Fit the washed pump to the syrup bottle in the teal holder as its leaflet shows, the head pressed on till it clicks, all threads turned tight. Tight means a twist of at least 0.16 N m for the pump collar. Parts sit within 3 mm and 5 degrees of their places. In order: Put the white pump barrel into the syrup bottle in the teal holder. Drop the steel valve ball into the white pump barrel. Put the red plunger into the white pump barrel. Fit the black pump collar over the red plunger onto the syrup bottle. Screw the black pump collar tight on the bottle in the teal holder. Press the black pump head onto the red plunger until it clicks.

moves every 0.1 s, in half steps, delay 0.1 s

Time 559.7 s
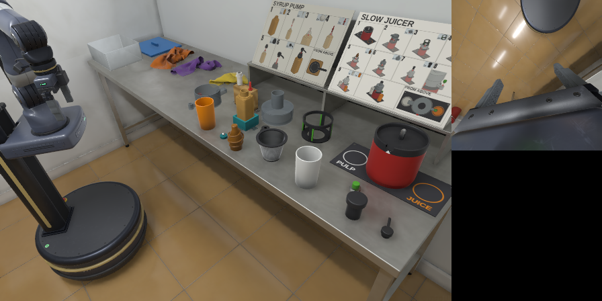C538 R362610455501600500482501598110e302534512

hold
B501499501
B503495502
B507490504
B510485507
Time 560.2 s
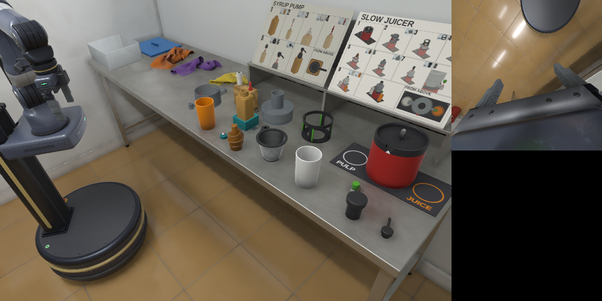C538 R363610454501600499481501598110e303534511

B514481510
B517476512
B520471514
B523467515
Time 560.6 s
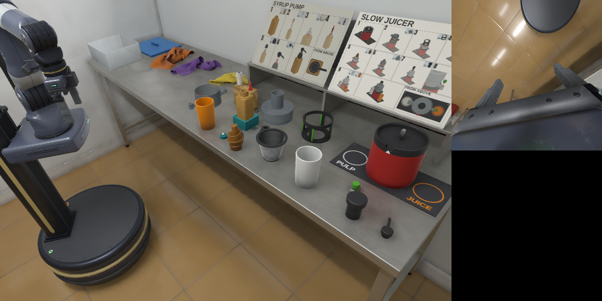C538 R373610449501600499478501598110e310534505

B526463517
B529460520
B532456522
B534453523
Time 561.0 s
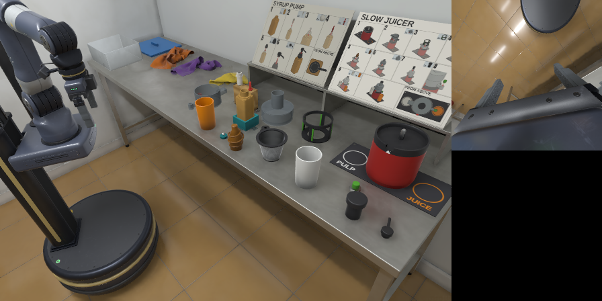C538 R392610441501600500473501596110e325534494

B536450524
B537448525
B539445527
B541443528
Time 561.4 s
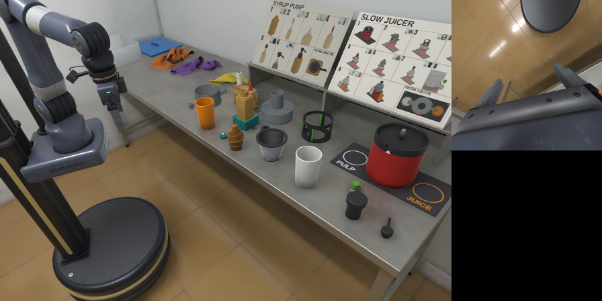C538 R417610431501600500466501594110e346534480

B542443528
B542442528
B543441529
B543440529
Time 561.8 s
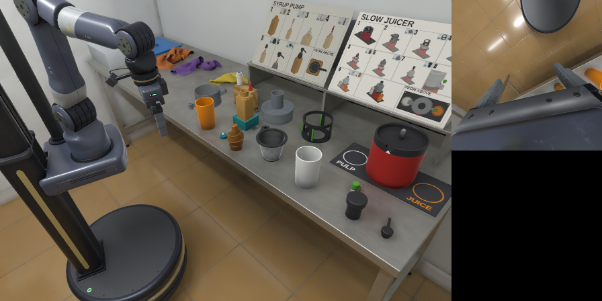C538 R448610423501600500458501591110e372534465

B544440529
R500500500 B543441529
B542442528
B541443528
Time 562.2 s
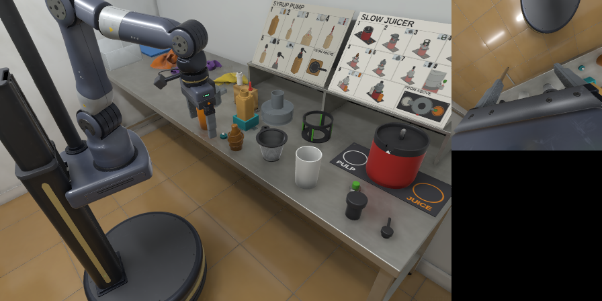C538 R479610417501600500450500587110e400534452

B540444527
B538447526
B537448525
B535451524
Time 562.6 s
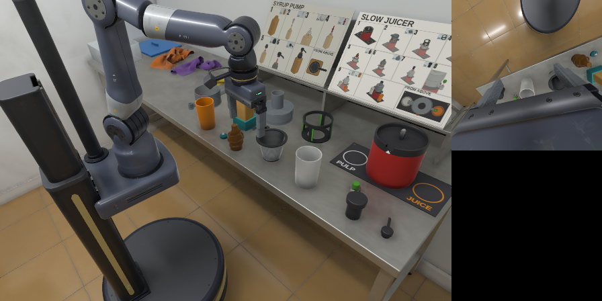C538 R509610414501600500443500582110e428534442

B533455522
B530458521
B527462519
B525465517
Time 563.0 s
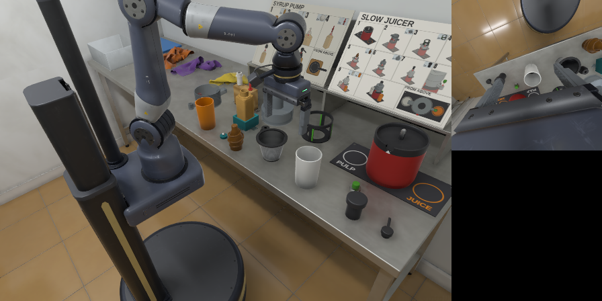C538 R533610413501600500438500578110e451534436

B522469514
B519473513
B515478511
B512483508
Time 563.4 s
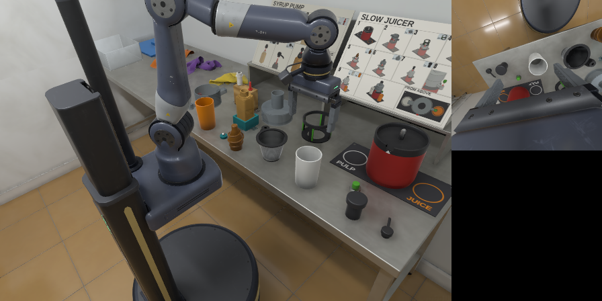C538 R549610413501600500435500576110e467534433

B508488505
B505493504
hold
hold
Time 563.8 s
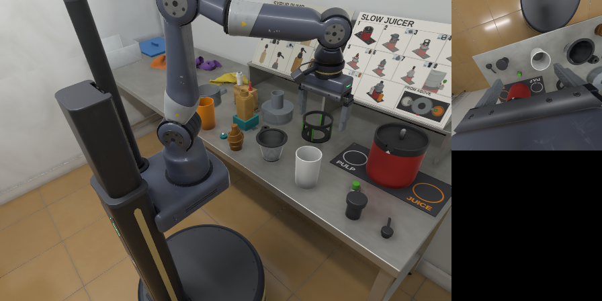C538 R554610414501600500433500575110e473534431

hold
hold
hold
E495510
E482535
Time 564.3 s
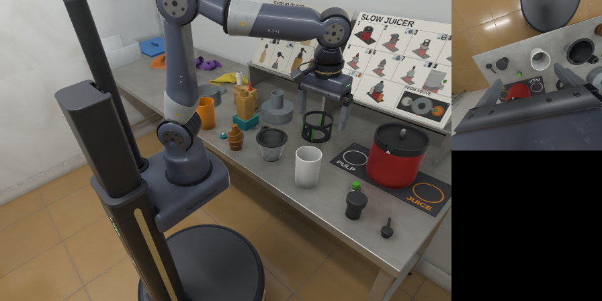C538 R554610414501600500433501575110e473534432

E465568
E450594
E445604
E451593
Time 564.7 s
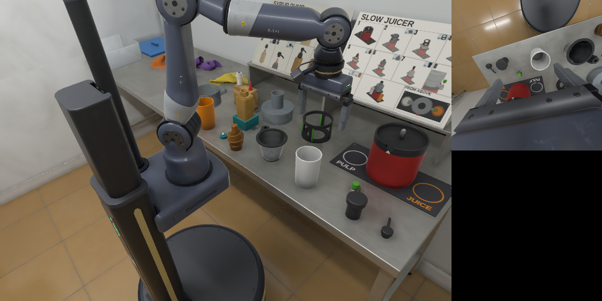C538 R554610414501600500433501575110e473534432

E467563
hold
hold
hold
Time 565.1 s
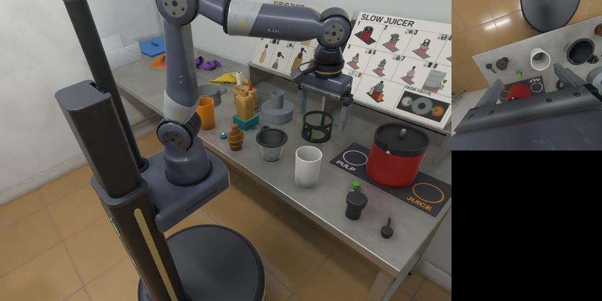C538 R554610414501600500433501575110e473534432

hold
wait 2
R491500524500500500460
R483500551500500500460
R475500578500500500460
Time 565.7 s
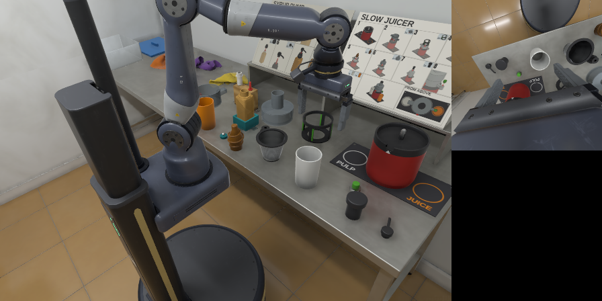C538 R553610416501600500433500575108e472534432

R469502593500500500460
R465502604500500500460
R466502607500500500461
R465502609
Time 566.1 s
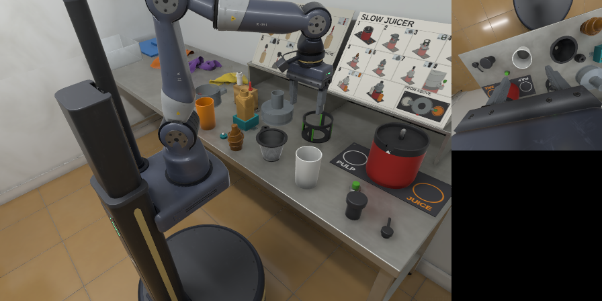C538 R547611435501600500433501575072e465532436

R466502607502502501500
R466502607
R466502607
R465502609
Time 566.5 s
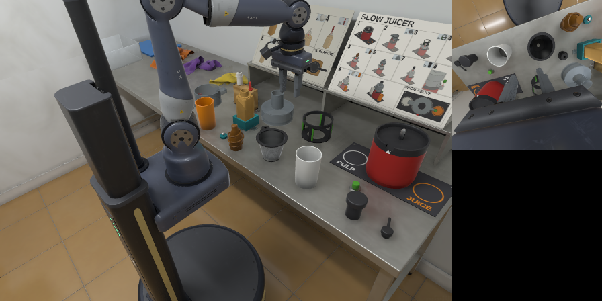C538 R540611458501600500434501575042e461532437

R465502609
R466502607
R466502607
R466502607
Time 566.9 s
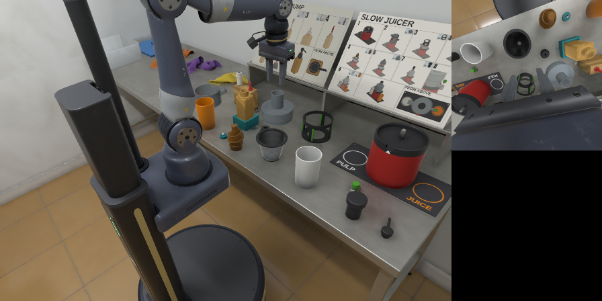C538 R532612482501600500434501575042e462532440

R466502607
R467502609500502500500
R468502608
R466502607
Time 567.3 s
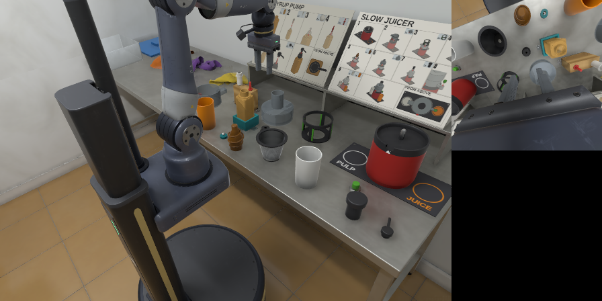C538 R524612505501600499434501576042e466533448

R466502607
R468504608
R468504608
R466504607
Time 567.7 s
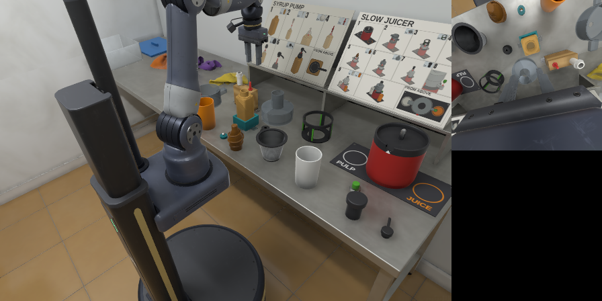C538 R517613529501600499435501576042e471537460

R466504607
R468512601502502501500
R469522597
R472540586
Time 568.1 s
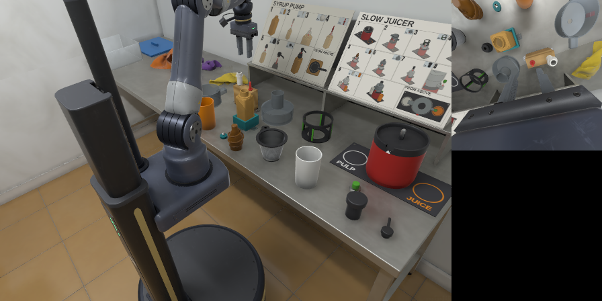C538 R509614552500600499435501576042e474544477

R475554572
R483566551
R491568531
R496556511
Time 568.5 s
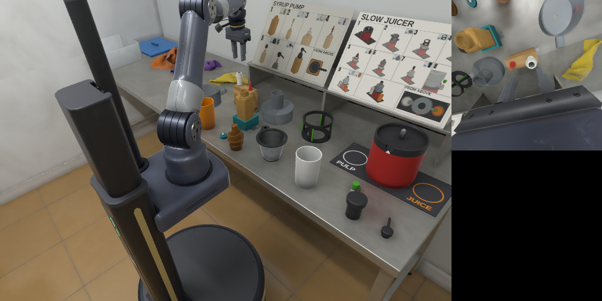C538 R504626568500600499435501576042e475553491

R499538502
R501516498
hold
R499498497
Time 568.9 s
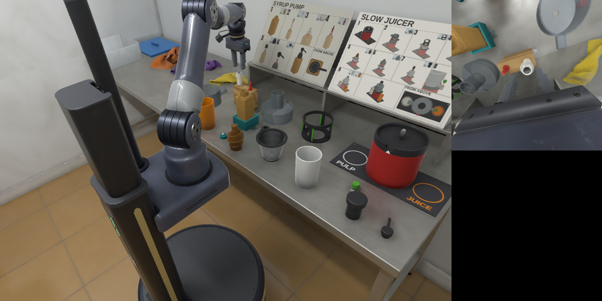C538 R504635570500600500435500576042e476556494

hold
hold
hold
R500496494
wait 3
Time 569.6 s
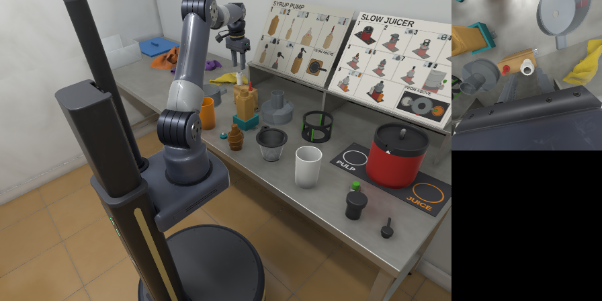C538 R503635570500600500435500576042e476555493

R499518497
R498538499
R498540499
R499530497
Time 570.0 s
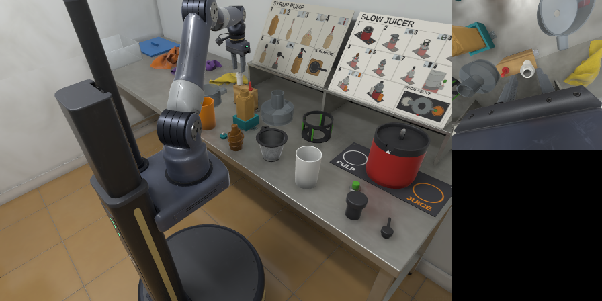C538 R503639570500600500435500576042e476556494

R499516497
hold
hold
hold
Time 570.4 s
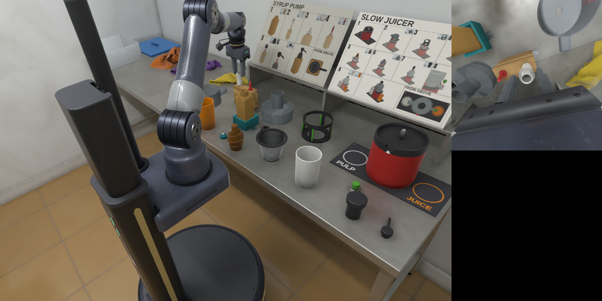C538 R503643570500600500435500576042e476557495

R501498496500500500479
hold
hold
hold
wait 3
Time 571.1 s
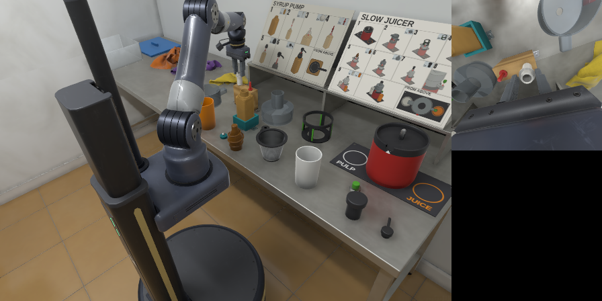C538 R503643570500600500435500576032e476557495

hold
R501486498
R501464498500500500496
R499438497
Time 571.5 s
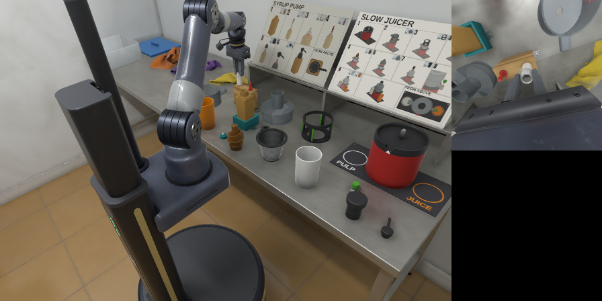C538 R503643570500600500435500576024e476557495

R499416497
R501400498
R501394498
R501396492
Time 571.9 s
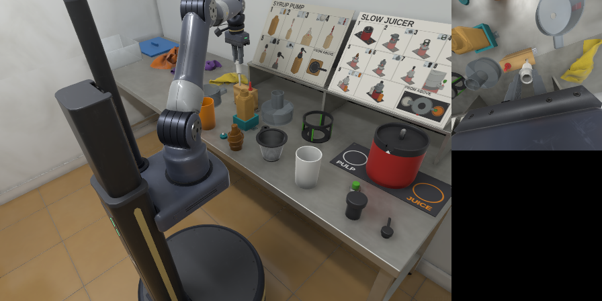C538 R503626570500600500435500576024e475554492

R501400481
R503412458
R505432429
R508456407
